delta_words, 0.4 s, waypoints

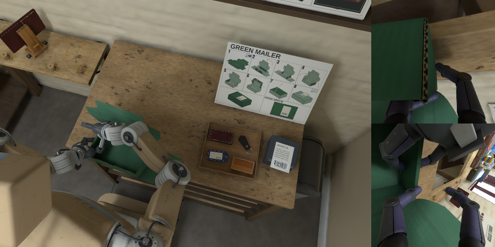R -387 1107 462, -63 67 38, -71 -70 5, 49, tips 0 -32 145, 0 34 147. L -381 1186 433, 28 73 62, -91 -1 42, 7, tips 0 12 145, 0 -12 145. Base. Camera 2073, 0 92 40, 100 0 0

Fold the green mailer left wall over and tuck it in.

R right 32 up 23 near 25 tipnear 2 cw 5 tipleft 6 close 46t500520495i500468490 L left 1 up 3 away 2 tipaway 1 cw 6 tipright 1 open 18t500510500i500490500 B500500500
